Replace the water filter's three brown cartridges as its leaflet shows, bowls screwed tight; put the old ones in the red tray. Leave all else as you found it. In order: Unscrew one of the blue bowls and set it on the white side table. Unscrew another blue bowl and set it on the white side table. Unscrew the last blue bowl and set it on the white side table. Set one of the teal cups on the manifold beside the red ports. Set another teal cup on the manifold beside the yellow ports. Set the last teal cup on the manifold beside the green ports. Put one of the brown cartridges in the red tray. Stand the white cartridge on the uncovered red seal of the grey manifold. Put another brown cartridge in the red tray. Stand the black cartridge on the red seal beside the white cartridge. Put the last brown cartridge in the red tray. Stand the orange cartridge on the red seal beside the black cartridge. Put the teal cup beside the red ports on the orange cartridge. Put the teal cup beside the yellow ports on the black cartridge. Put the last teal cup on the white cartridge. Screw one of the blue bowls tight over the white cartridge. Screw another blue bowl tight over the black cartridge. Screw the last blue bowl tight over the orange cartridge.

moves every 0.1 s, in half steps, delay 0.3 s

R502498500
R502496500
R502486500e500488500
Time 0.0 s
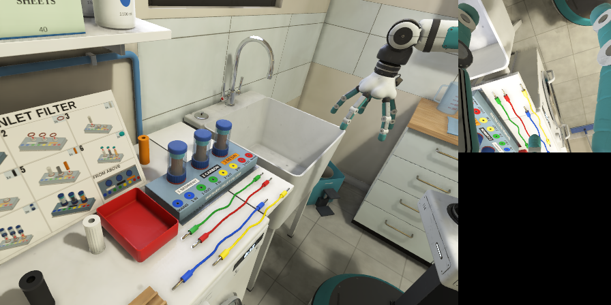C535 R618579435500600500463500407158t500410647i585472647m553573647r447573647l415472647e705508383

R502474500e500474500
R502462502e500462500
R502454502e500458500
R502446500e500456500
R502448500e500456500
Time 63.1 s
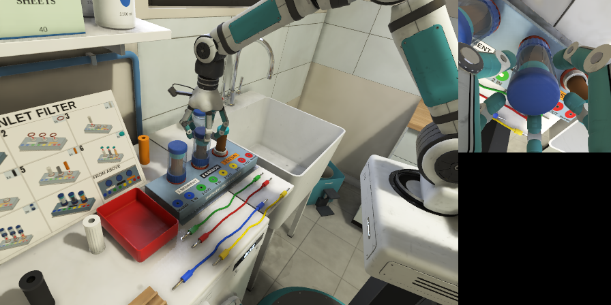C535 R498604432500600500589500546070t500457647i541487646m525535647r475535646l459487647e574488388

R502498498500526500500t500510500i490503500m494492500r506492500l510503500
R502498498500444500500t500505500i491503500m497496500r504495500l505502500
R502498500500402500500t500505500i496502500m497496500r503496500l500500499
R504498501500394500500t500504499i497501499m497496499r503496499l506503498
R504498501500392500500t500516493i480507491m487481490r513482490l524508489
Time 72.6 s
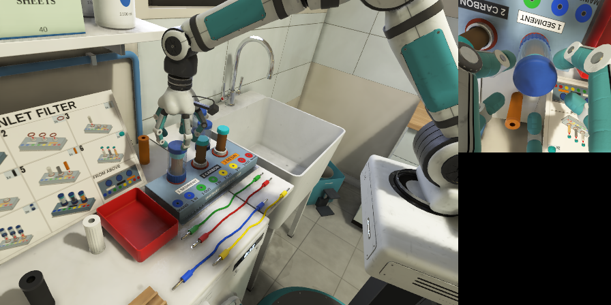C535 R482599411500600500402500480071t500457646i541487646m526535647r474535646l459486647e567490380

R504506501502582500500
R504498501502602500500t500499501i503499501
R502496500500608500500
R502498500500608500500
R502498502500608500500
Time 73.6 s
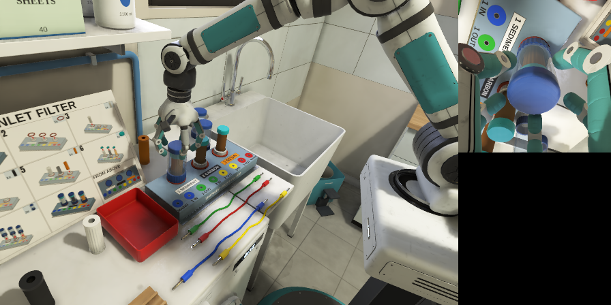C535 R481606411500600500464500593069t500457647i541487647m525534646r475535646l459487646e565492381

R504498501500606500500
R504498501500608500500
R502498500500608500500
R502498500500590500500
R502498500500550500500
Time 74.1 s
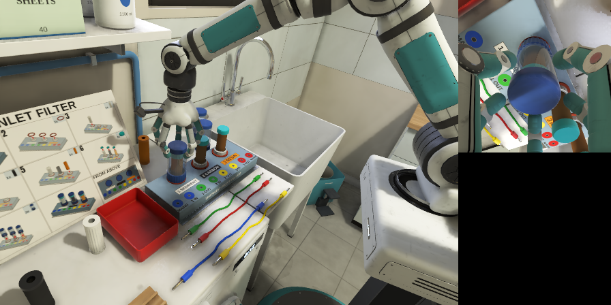C535 R482606411500600500559500581069t500457647i541487647m525534646r475535646l459487646e565492381

hold
hold
Rt500503500i497501500m499499501r501498501l502500501
Rt500507500i494502500m497496501r503495501l505501501
Rt500510500i491503500m495493500r505493500l508502500
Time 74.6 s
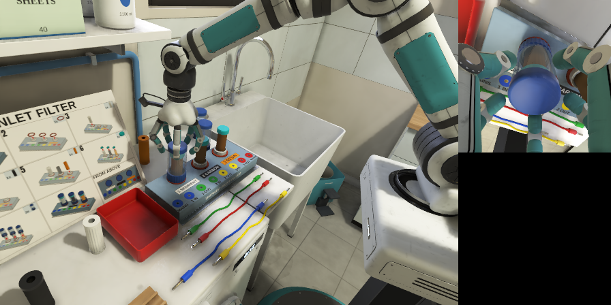C535 R481606411500600500591500541069t500457647i541487647m525534646r475535646l459487646e565492381

Rt500506500i490503500m493491500r506491500l510503500
Rt500506500i495502500m496495500r504495500l505502500
Rt500501500i496502500m497496500r501498500l505502500
Rt500511496i487504495m492489495r508488494l513504495
Rt500521489i473509485m483477485r517476484l528509485
Rt500526487i467511480m480472480r521471480l533511480
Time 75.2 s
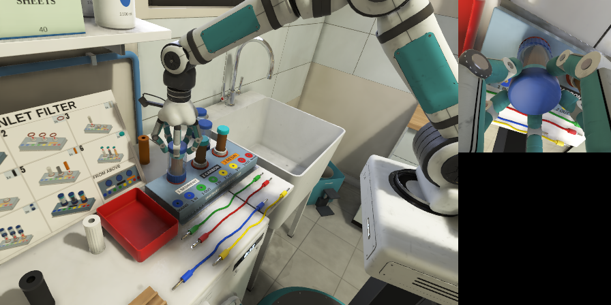C535 R481606411500600500591500541052t500466647i532489647m520528647r480528648l467489647e565492381

Rt500523488i470510482m481474482r519473482l530511482
Rt500523488i469509482m481474482r520472482l531512482
Rr519472481
Rt500524487i468510481m480473480r520471480l531512481
hold
Rm480472480l532513481
R504492503t500525487i467510480m479472480r521470479l533513480
Rm479471479
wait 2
R504492501502458500500
R504492501502414500500
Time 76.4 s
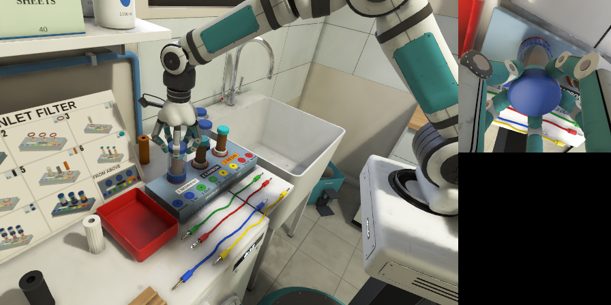C535 R481606411500600500591500541048t500469646i530490646m519526646r481527646l469489646e565492381

R504492503500396502500
R504492503500394502500
R504492503500394500500
R504492503500394500500m479472479r519470479l532514480
R504492503500394500500
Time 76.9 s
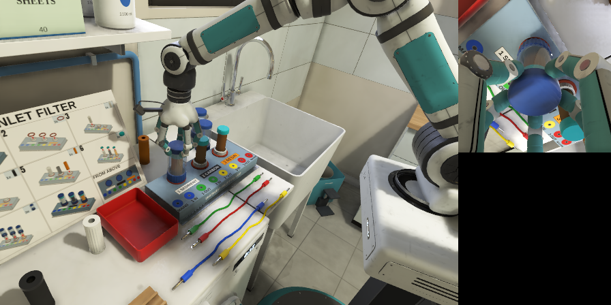C535 R481606411500600500553500585048t500468646i530490646m519526646r481527646l469489646e565492381

R504492503500394502500
R504492503500392502500
R503492505500394502500
R503492505500394500500
R503492505500394500500
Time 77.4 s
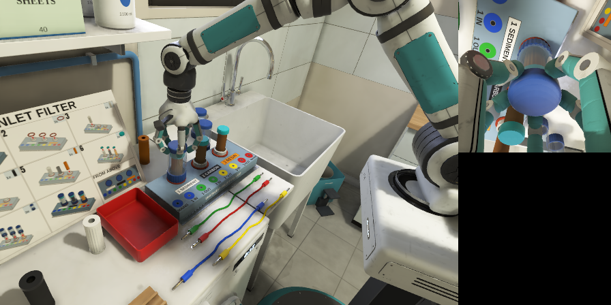C535 R481606411500600500460500592048t500469646i530490646m519526646r481527646l469490646e565492381

R502492502500394500500
R501492504500394502500
R501492504498394502500
R501492504500394500500
R502492502500394500500
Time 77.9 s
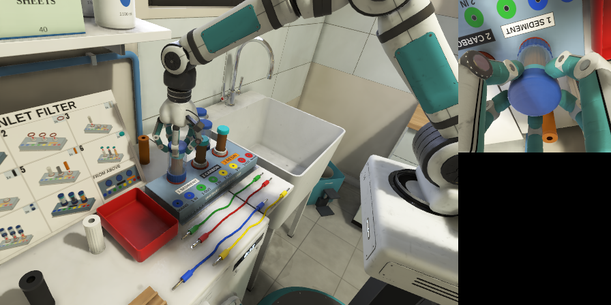C535 R482606411500600500402500519048t500469646i530490646m519526646r481527646l469490646e565492381

R502492502500394500500i467511479m477472479r518469479l533513480
R502492502500396500500
R502492502500396500500
R502492502498394500500
R502492502498394500500
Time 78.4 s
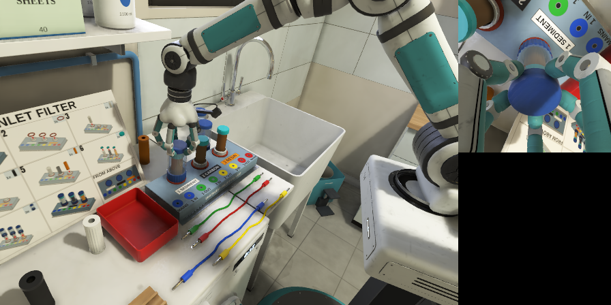C535 R482606411500600500429500429048t500469646i530490646m519526646r481527646l469490646e565492381

R502492502500396500500t500520490i472509485m482476484r516474485l527512485
R502492502500396500500t500508497i489503496m493490496r507489496l511505496
R502492500500396500500t500499500i500499500m500499500r500499500l500500501
R502492500500394500500m500500499r500500499l499500500
R502494500500396500500i500500499m500500499r500500499
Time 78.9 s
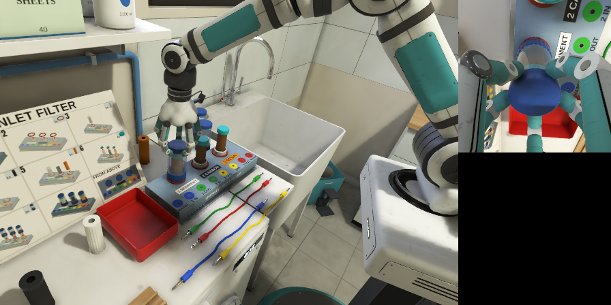C535 R482605411500600500518500402048t500469646i530491646m519526646r481527646l469489646e565492381

R504496501500426500500t500500499i500500499m500500499r500500499l500500499
R504496501500468500500t500498499i502499499m501501499r499501499l499500499
Rt500493500i506498500m504504500r497504500l495498500
Rt500490500i508497500m505507500r495507500l491498499
Rt500493500m504505500r497505500l493499500
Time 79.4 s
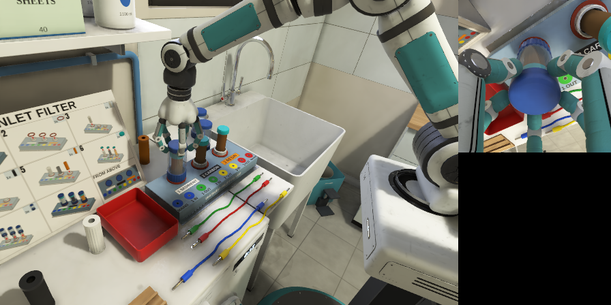C535 R481605411500600500584500445054t500466646i532490646m520529646r479529646l467488647e565492381

Rt500497500m502503500r498503500
hold
R504502501t500500501i501500501
hold
R502500500
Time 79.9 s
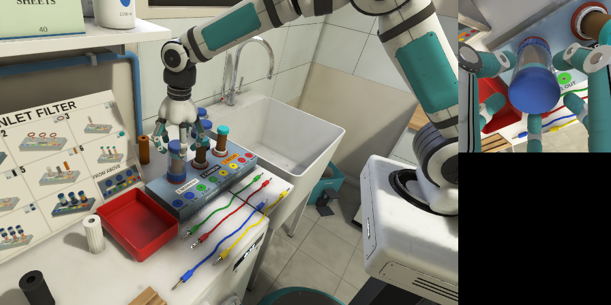C535 R481604411500600500584500446069t500457646i540487646m525535646r475535646l459487646e565492381

hold
hold
R504498501500542500500
R504498501500588500500
R504498501500606500500
R502498500500606500500
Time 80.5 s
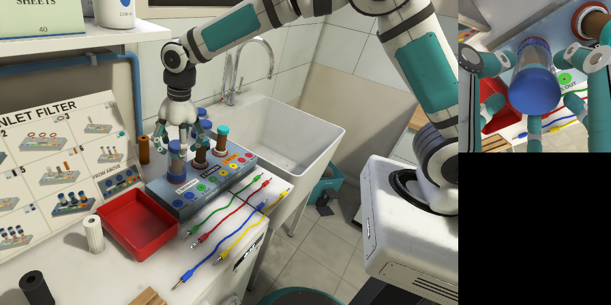C535 R481605411500600500584500446070t500457647i541487647m525535646r475535646l459487646e565492381

R502498500500606500500
R502498502500608500500
R504498503500608500500
R504498501500606500500
R502498500500606500500
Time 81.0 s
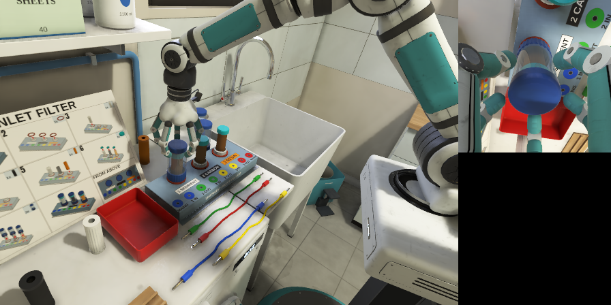C535 R482605411500600500509500400070t500457647i541487647m525535646r475535646l459487646e565492381

R502498500500608500500
R502498500500608500500
R502498500500606500500
R502498500500606500500
R504498501500606500500
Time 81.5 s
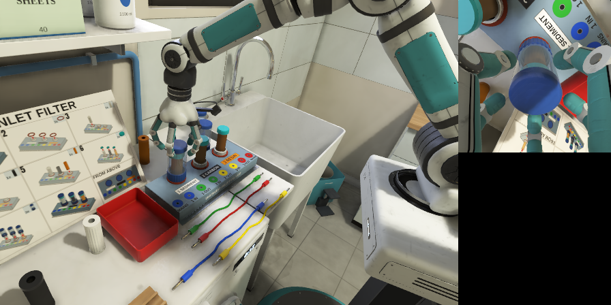C535 R481605411500600500422500438070t500457647i541487647m525535646r475535646l459487646e565492381

R504498501500606500500
R502498502500608500500
R502498502500608500500
R502498500500606500500
R504498501500606500500
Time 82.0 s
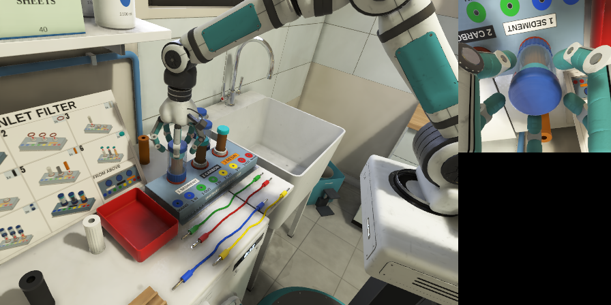C535 R482605411500600500405500531070t500457647i541487647m525535646r475535646l459487646e565492381

R504498501500608500500
R504498501500608500500
R502498500500606500500
R502498500500606500500
R502498500500606500500
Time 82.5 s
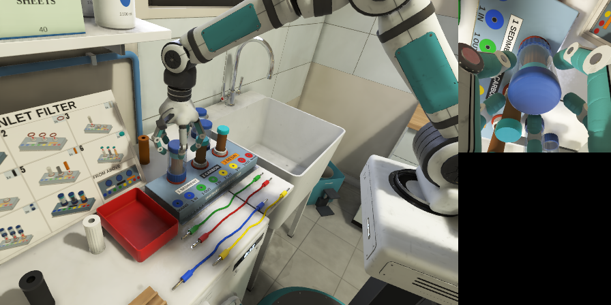C535 R482605411500600500475500597070t500457647i541487647m525535646r475535646l459487646e565492381

R504498501502608500500
R504498501502608500500
R502498500500606500500t500501500i498500500
R502498500500606500500t500505500i495501500m498497501r502497501l503501501
R502498502500606500500t500508500i492502500m496494501r504495501l507502501
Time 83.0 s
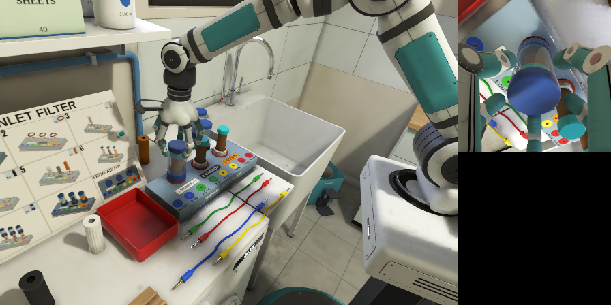C535 R482605411500600500567500574070t500457647i541487647m525535646r475535646l459487646e565492381

R504498501500552500500t500510500i490503500m494492500r506492500l510503500
R504498501500468500500t500506500i494502500m497495500l507502500
R502498500500410502500t500505500i494502500m497495500r504495500l506502500
R502496500500394502500t500502499i498501499m499498499r501499499l502501499
R504496501500392500500t500513495i483505493m490486493r510486493l517506493
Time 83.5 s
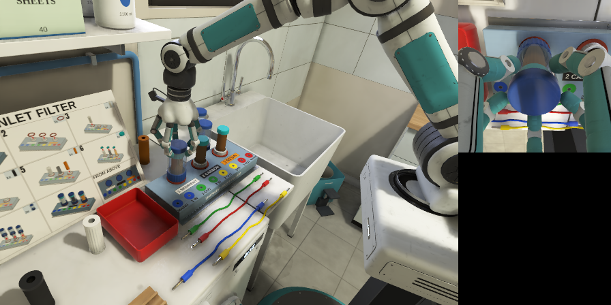C535 R481605411501600500600499500057t500465647i534489647m521530647r478530647l464489647e565492381

R504498501500392500500t500523489i470509483m482475484r519475484l530510484
R504496501500392500500t500526487i466510480m480473481r520472481l533511481
R504496501500392500500i468510481
R504494501500392500500t500524488m481475483r518473483l531511482
R504494503500394500500
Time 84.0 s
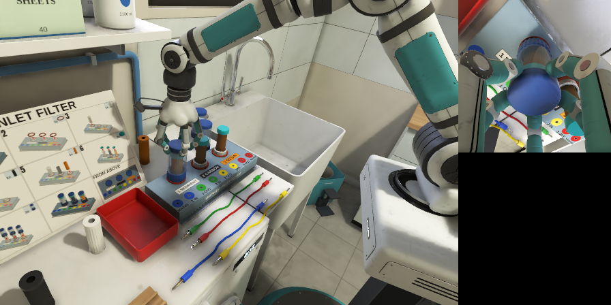C535 R481605411500600500569500573050t500467647i531490647m519526646r480527646l468489647e565492381

R504494503500394500500m481474483
R504494503500392500500
R504494503500392500500
R504494503500392500500
R504494503500392502500
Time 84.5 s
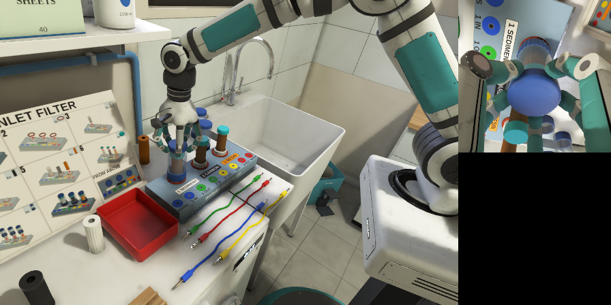C535 R481605411500600500468500595048t500468646i530491646m519526646r481527646l469489646e565492381

R504494503500394502500
R504494503500394500500
R501494504500392500500i468509482r517472483l531512482
R501494504500392500500
R502494502500392500500
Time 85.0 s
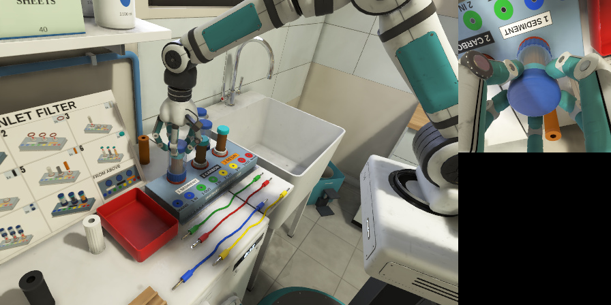C535 R482605411500600500406500534048t500468646i530491646m519526646r481527646l469489646e565491381

R502494502500392500500
R502494502500392500500
R502494502500394500500
R502494502500394500500
R502494502500392500500
